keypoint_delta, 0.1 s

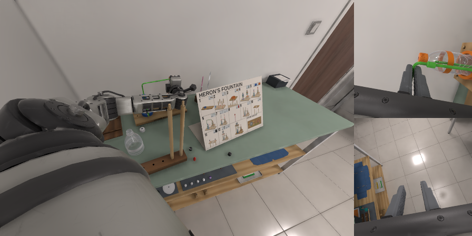R 526 172 -188, 56 82 10, 18 0 -98, 31. L -30 321 648, -20 1 98, -8 100 -2, 5. Base. Head 45 43. Camera 575, 0 69 73, 100 0 0

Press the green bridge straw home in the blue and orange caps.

R500500500 L503500504497495500496506500 B500500500 E499500
